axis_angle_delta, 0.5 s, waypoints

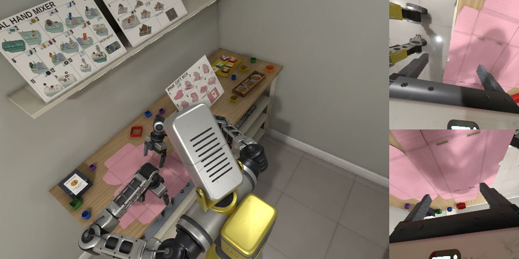R 525 -63 134, 1 47 -88, -100 1 0, 110. L 360 59 137, 7 0 -100, 100 0 7, 110. Base. Camera -174 271 1133, 49 -46 -74, -76 -65 -10

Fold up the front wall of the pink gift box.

right position: -0.1 2.5 -4.0; gripper: 7.0
left position: 0.2 -0.7 -1.7; rotation: -0.01 -1.00 -0.05 4.8; gripper: 10.1
base: 0.0 0.0 0.0
